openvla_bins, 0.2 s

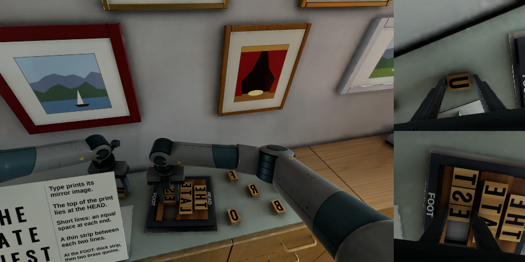R -109 268 742, -1 78 62, 100 -2 3, 49. L -324 246 775, 0 74 67, 100 1 -1, 62. Base. Camera 718, 0 -78 -62

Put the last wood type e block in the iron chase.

128 128 128 128 129 127 127 128 128 128 128 128 128 81 128 128 128
